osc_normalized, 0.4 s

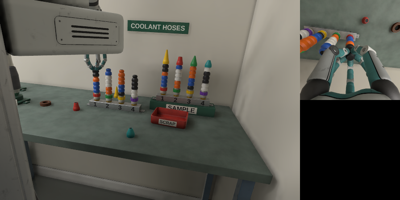R 376 411 1070, 0 0 -100, 22 98 0, 17, tips 0 -16 146, 16 -5 146, 11 13 146, -9 15 146, -17 -3 145. Base. Camera -85 -428 1231, 68 65 -33, 70 -71 6

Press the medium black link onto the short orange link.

[-0.011, -0.005, -0.100, 0.000, 0.000, 0.000, 0.55, 0.000, 0.000, 0.000, 0.004, 0.012, 0.001, -0.003, 0.006, 0.000, 0.000, 0.000, 0.000, 0.006, -0.009, 0.000, 0.000, 0.000, 0.000]
